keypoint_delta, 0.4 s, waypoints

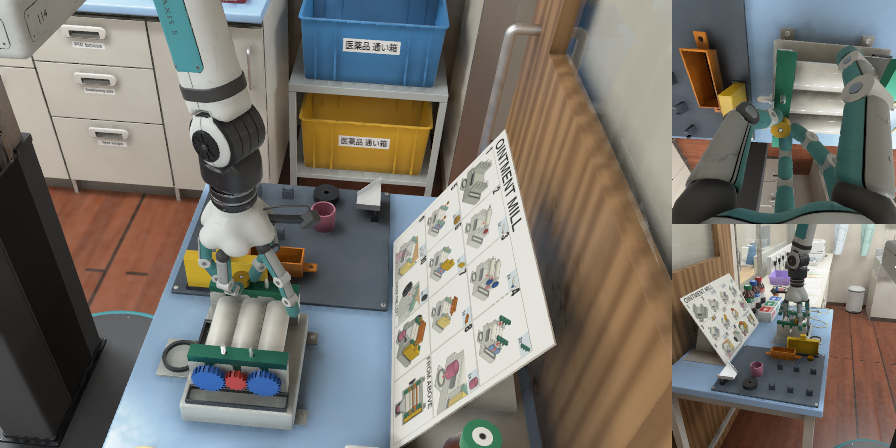R -112 656 620, 1 100 0, -81 0 -58, 17, tips 0 -16 145, 89 -29 145, 7 12 145, -9 16 147, -89 -29 145. Base. Camera 776, 2 66 75, 100 -4 0

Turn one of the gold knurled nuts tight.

R500500500488500491512500508t501525482i500500500m486486486r507471482l500500500 B500500500
